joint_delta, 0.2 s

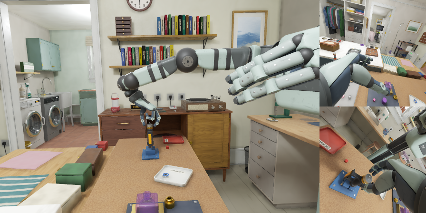R joints 98 11 -12 34 51 -107 129, 498 -380 142, 1 0 -100, -94 33 -1, 36, tips 13 15 104, 20 64 105, 5 64 105, -8 34 55. L joints 130 103 68 143 40 6 -8, 419 221 330, 29 -83 -48, -95 -30 -4, 81, tips 13 10 103, 18 -89 104, 3 -89 105, -11 -90 102. Torso joints 779. Base. Camera 593 450 338, -17 -98 -14, -99 17 -2

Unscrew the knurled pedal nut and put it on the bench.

R501499501502503502498499t500500500i500500500m500500500r500500500 B500500500
